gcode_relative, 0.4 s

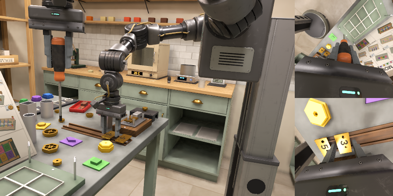R 449 79 28, 0 0 -100, 98 -20 0, 51. L 460 400 329, 0 0 -100, 93 37 0, 29. Base. Camera 149 869 388, 19 -95 -24, -97 -21 7

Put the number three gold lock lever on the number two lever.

T1 G91 G1 X0.0 Y-0.3 Z-1.1 A0.0 B0.0 C0.0 S11.3
T2 G91 G1 X0.0 Y0.0 Z0.0 A0.0 B0.0 C0.0 S0.2
